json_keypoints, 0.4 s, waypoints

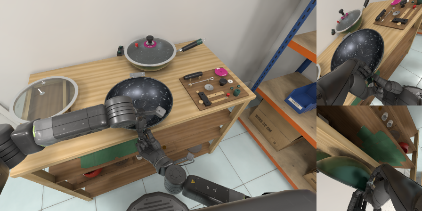R 383 -10 70, 85 31 43, 35 29 -89, 5, tips 18 32 106, 18 61 108, 6 43 75, -10 40 66, -21 39 60. L 367 -4 89, -23 -7 -97, -96 17 22, 36, tips 15 -21 124, 21 -74 125, 4 -70 125, -12 -70 121, -28 -70 109. Base. Head -10 52. Camera 64 -13 632, 60 -11 -79, -17 -98 0
{"right": {"points": [281.3, -47.7, 18.5, 378.4, -13.7, 81.6, 387.1, -6.5, 59.2], "thumb": [17.6, 32.3, 106.3], "index": [18.0, 61.4, 107.5], "middle": [6.1, 43.4, 74.5], "ring": [-9.8, 40.0, 66.5], "little": [-21.2, 39.3, 60.0]}, "left": {"points": [394.4, 4.3, 206.0, 340.0, 1.1, 95.5, 393.7, -8.4, 83.4], "thumb": [14.8, -21.4, 123.8], "index": [21.0, -74.4, 124.9], "middle": [4.1, -70.0, 125.2], "ring": [-11.7, -69.9, 121.2], "little": [-27.6, -70.0, 109.2]}, "base": [0.0, 0.0, 0.000], "head": [-0.174, 0.909]}

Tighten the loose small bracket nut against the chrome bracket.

{"right": {"points": [282.2, -47.0, 18.9, 380.1, -12.5, 80.0, 387.1, -6.8, 62.2], "thumb": [17.9, 32.5, 106.1], "index": [18.8, 52.8, 108.5], "middle": [6.1, 43.5, 74.5], "ring": [-9.9, 41.0, 66.7], "little": [-20.9, 39.2, 59.9]}, "left": {"points": [394.5, 3.6, 205.7, 346.8, -0.8, 93.8, 386.4, -7.9, 84.8], "thumb": [14.0, -29.2, 122.8], "index": [21.2, -70.7, 124.9], "middle": [3.9, -65.8, 124.2], "ring": [-12.7, -69.9, 121.2], "little": [-27.5, -69.8, 109.2]}, "base": [0.4, -0.6, 0.000], "head": [-0.177, 0.907]}
